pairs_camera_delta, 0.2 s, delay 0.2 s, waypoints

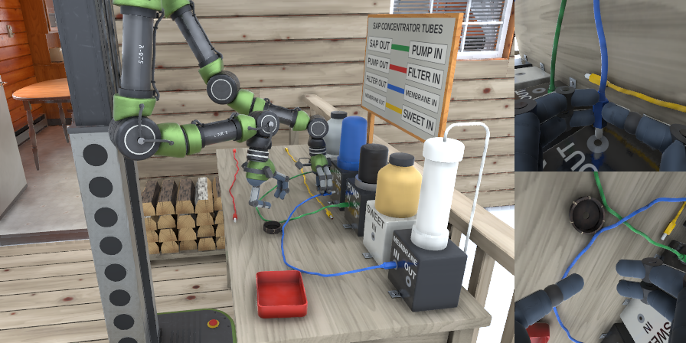R 52 91 1161, 39 81 45, 69 -58 44, 30, tips 0 -24 129, 12 23 130, -12 23 131. L 229 78 1349, 12 92 -38, -4 39 92, 3, tips 0 10 126, 12 -10 131, -12 -11 131. Base. Camera 621, -2 -93 -36

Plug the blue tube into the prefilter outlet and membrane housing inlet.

R: position x=+0 y=+0 z=+0 rotation rx=-0.2 ry=-0.5 rz=-0.2 grip=+1 thumb thumb_x=+0 thumb_y=-1 thumb_z=-1 index index_x=+0 index_y=-1 index_z=+0 middle middle_x=+0 middle_y=+0 middle_z=+0 | L: position x=+7 y=-1 z=-1 rotation rx=+0.3 ry=+0.3 rz=+0.5 grip=-3 thumb thumb_x=+0 thumb_y=-14 thumb_z=-10 index index_x=+0 index_y=+14 index_z=-10 middle middle_x=+0 middle_y=+17 middle_z=-11 | base forward=+0 left=+0 turn_left=+0.0
